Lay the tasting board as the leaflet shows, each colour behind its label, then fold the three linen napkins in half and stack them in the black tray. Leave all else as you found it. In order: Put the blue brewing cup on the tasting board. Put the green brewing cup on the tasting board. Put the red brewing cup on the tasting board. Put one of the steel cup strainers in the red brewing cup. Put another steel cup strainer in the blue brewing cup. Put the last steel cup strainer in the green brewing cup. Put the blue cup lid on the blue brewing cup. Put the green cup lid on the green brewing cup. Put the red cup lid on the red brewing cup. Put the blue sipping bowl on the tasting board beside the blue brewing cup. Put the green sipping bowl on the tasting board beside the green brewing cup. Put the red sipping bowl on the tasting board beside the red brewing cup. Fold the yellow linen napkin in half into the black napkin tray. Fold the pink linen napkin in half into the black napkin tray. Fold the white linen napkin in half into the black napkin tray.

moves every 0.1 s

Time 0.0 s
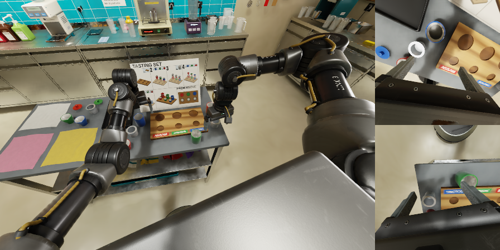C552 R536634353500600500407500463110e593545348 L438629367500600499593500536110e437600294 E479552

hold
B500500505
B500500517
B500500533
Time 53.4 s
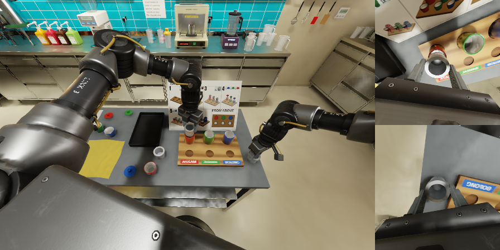C549 R585655331500600500410500457056e618555290 L503633360500600500582500443057e448539351 E520549

L500506501
L501508501
L501510500
L500511499
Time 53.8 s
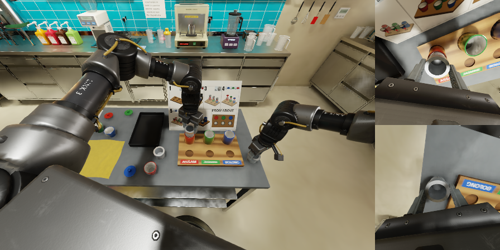C549 R585655331500600500410500457056e618555290 L503636361500600500582500443057e449542351 E520549

L500512500
L500511500
L500510500
L500509500
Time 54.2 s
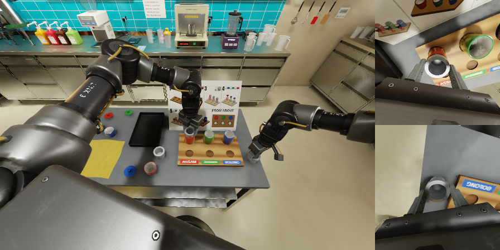C549 R585655331500600500410500457056e618555290 L503642361500600500582500443057e449546351 E520549

L500507500
L500505500
L500504500
hold
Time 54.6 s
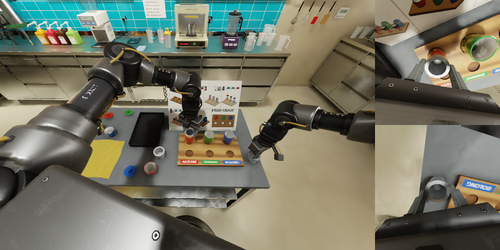C549 R585655331500600500410500457056e618555290 L503644361500600500582500443057e450548351 E520549

hold
L499500499
L499500498500500500519
hold
hold
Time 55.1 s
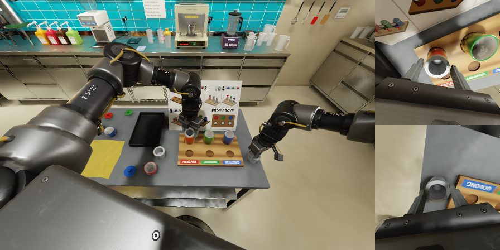C549 R585655331500600500410500457056e618555290 L503644360500600500582500443066e449548351 E520549

hold
hold
hold
R500494500 L500494500
R500486500 L499487500
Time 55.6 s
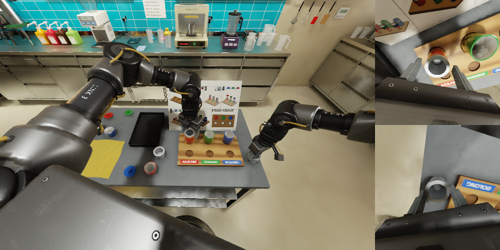C549 R585654331500600500410500457056e618554290 L503643360500600500582500443076e449547351 E520549

R500479500 L498481499
R500474499e502479498 L496479497
R500467499 L488482493
R498463501 L478488488500499500500
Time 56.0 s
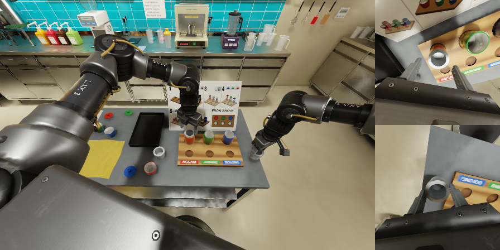C549 R585645331500600500410500457056e619546288 L501636359500600500582500443076e445542351 E520549

R492466507 L468494483e469492499
R485473514 L462499479500499500500
R477485523 L459501477500498500500
R470495531 L459501477
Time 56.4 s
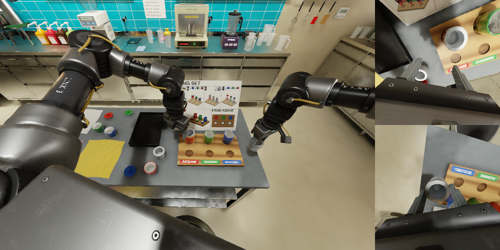C549 R580631336500600500410500457056e613539292 L487634351500600501583500444076e429540351 E520549

R467500534 L460501478499499500500
R467499534 L461501478499498500500
R470499530e458501518 L465501480e469499491
R474500526e461502514 L471502483
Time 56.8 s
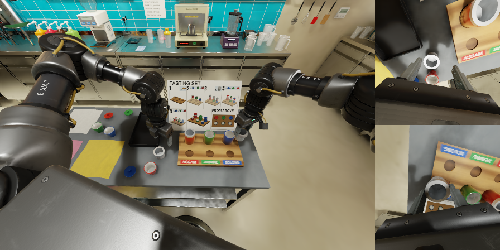C549 R565631351500600499410500457056e594541301 L468635340501600500584500446076e414540347 E520549

R479500522e465504511 L482507488
R485502517e471504508 L491513494500499501500
R492505510e485504504 L497514499
R498508504 L500512499
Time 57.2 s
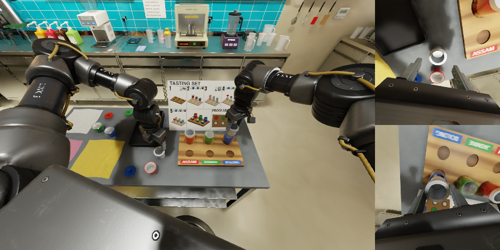C549 R558632359500600500410500457056e582543305 L463639337500600500585500447076e410543346 E520549

R500505501 L501506499
hold
hold
L500500500
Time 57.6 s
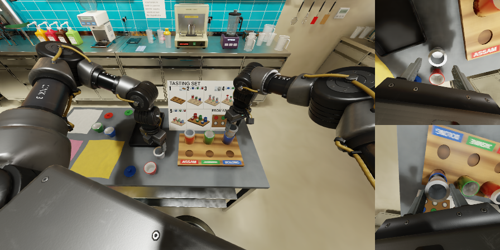C549 R558633359500600500410500457056e581544306 L463641337500600500585500447076e410545347 E520549

R500501500 L500501500
R500503500 L500504500
R500506499 L500507500
R500509499 L501509500
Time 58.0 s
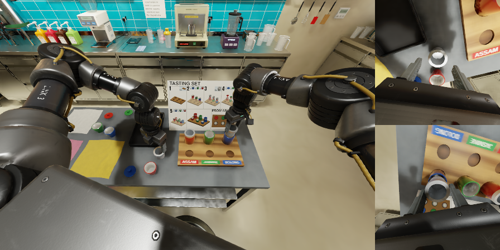C549 R557634359500600500410500457056e581545306 L462643337500600500585500447076e410546347 E520549

R500510499 L501511500
R500511499 L500513500
R500512500 L500514500
R500512500 L500513500
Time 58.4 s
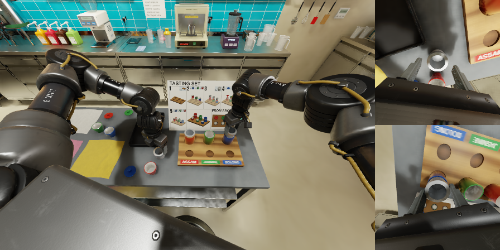C549 R558639359500600500410500457056e581549306 L463647338500600500585500447076e411550347 E520549

R500511500 L500512500
R500509500 L501510499
R500507499 L501509499
R500505499 L500506500
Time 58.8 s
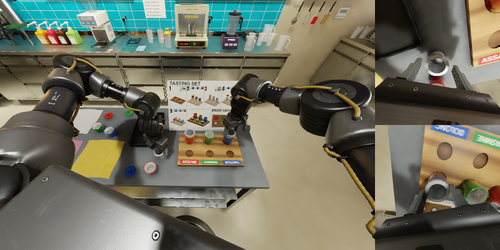C549 R558643359500600500410500457056e580552306 L463653337500600500585500447076e412554347 E520549

R500504500 L500505500
R500502500
hold
hold
hold
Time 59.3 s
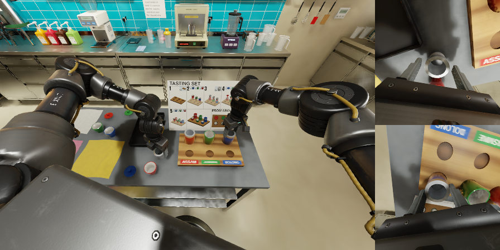C549 R558645359500600500410500457056e580552306 L463654337500600500585500447076e412555347 E520549

L500500500500500500496
hold
hold
L500499500500500500496
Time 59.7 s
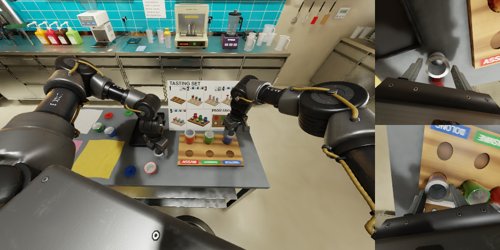C549 R558645359500600500410500457056e580552306 L463654337500600500585500447068e412555347 E520549

hold
L500500500500500500496
hold
L500500500500500500496
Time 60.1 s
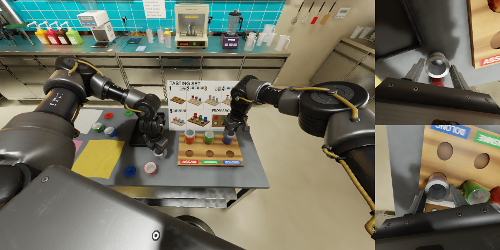C549 R558645359500600500410500457056e580552306 L463654338500600500585500447064e411555347 E520549

hold
L500500499500500500496
hold
L500500500500500500496
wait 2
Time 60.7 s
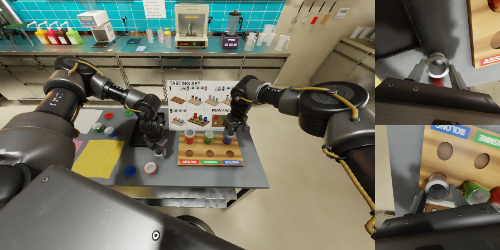C549 R558645359500600500410500457056e580552306 L463654338500600500585500447057e411555347 E520549

hold
hold
hold
R500500500500500500520
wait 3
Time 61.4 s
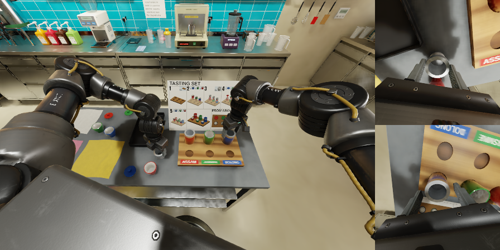C549 R558645359500600500410500457076e580552306 L463654337500600500585500447057e411555347 E520549

hold
hold
R500494500 L500493500
R500488500 L500485500
R500482500 L500478499
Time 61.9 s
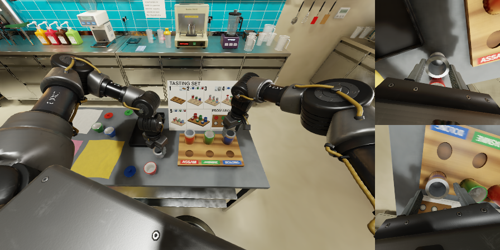C549 R558642359500600500410500457076e580551306 L463651338500600501585500447057e411553347 E520549

R501479498 L500473499e497477499
R505478494500501500500 L500466500
R511481489 L502461500
R519489481500501501500 L508463502
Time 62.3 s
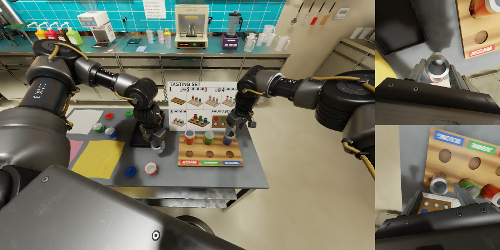C549 R561634355500600501409500458076e586545304 L464636338500600501585500447057e410543346 E520549

R527495474500502501500 L517470505
R531500469 L531482510499501500500
R532501469499501500500 L543494514
R532501469499502500500e539495479 L547500516500501500500e547496508
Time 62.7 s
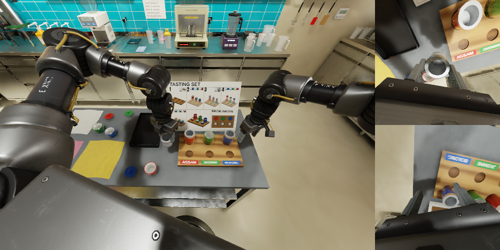C549 R574633342500600500408500460076e605543297 L478630343500600499584500446057e420537348 E520549

R531500469e537494477 L547500516501502500500
R530499469500502500500e535495476 L546499515
R530499468e534499475 L547499515
R531499467499502500500e533498473 L547500515500501500500
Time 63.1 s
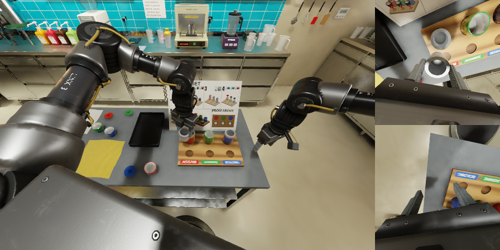C549 R588632329500600501407500463076e622540286 L499628350500600500583500445057e441535350 E520549

R531500469 L546500515
R530500470500501500500 L546500516501501499500
R528500471500502500500 L546500516501501499500
R525500474 L542500513
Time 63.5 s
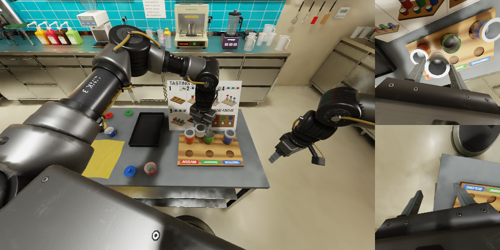C549 R600632315500600501406500465076e635540273 L519628356500600500583500444057e460537348 E520549

R523500476499501500500 L537501512
R518500481499501500500 L527503510501501500500
R514499485 L519506507
R511499489500501500500 L509509504
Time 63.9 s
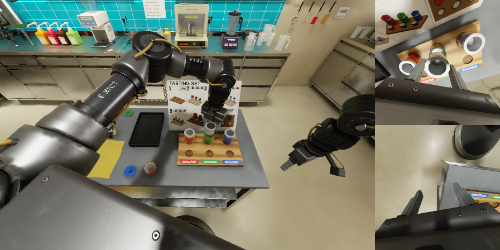C549 R608632308500600500406500466076e641540264 L530630360499600500582501443057e474539345 E520549

R507500492 L502510501500500499500
R503500495 L499507500
hold
hold
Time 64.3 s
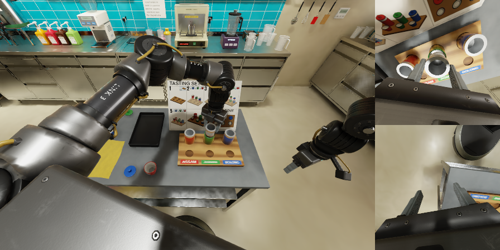C549 R610632306500600500406500467076e644541261 L530633360500600500582500443057e475542345 E520549

hold
L499503500
L499506500
L499509500
L499510500e503502499
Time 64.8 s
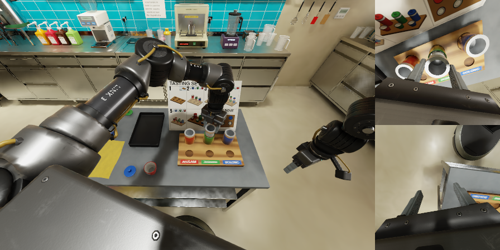C549 R610632306500600500406500467076e644541261 L530634360500600500582500443057e475543345 E520549

L499511500e503503499
L500511500e502509500
L501512499e502509500
L500511500e503507499
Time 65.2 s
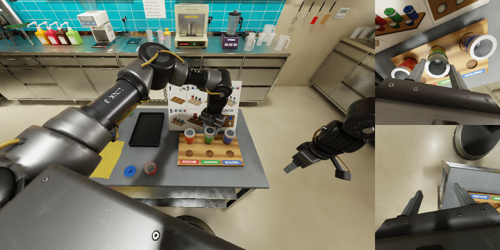C549 R610632306500600500406500467076e644541261 L530640360500600500582500443057e476546345 E520549

L500509500
L500507500
L499506499
L499504500
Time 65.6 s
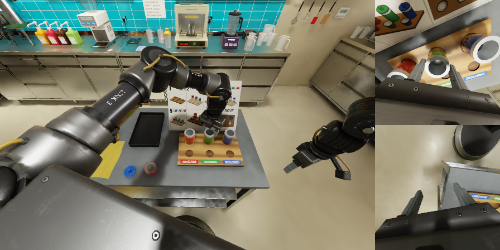C549 R610632306500600500406500467076e644541261 L530644360500600500582500443057e476548345 E520549

L500502500
hold
hold
hold
L500500500500500500519
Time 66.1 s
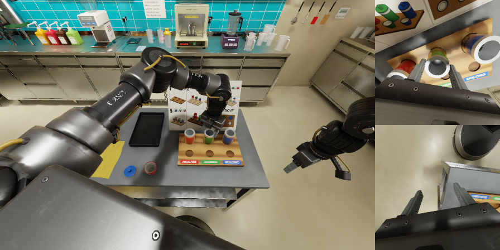C549 R610632306500600500406500467076e644541261 L530644360500600500582500443057e477549345 E520549

hold
hold
hold
hold
hold
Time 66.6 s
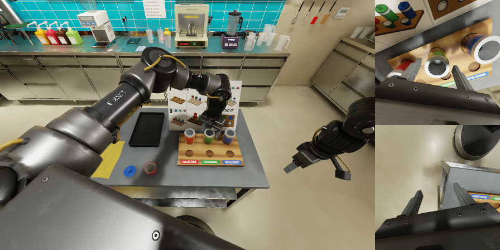C549 R610632306500600500406500467076e644541261 L530644360500600500582500443076e477549345 E520549

L500494500
L500487500
L499481499
L496478498500500500497
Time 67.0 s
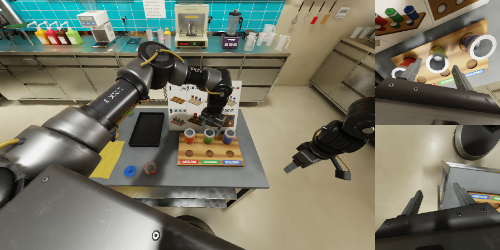C549 R610632306500600500406500467076e643541261 L530638360500600500582500443076e476545345 E520549

L488481495500501499500
L478488491501502499500
L468495486502503498496
L460500483502504498500
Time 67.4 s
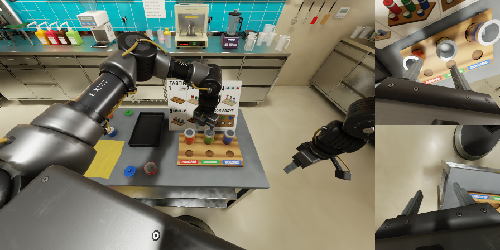C549 R610632306500600500406500467076e643541261 L519634355502600503580500440069e464541348 E520549

L458502482502505498496e456495508
L458502481502505498500e458494505
L458502481502504498496
L458502481502504498500
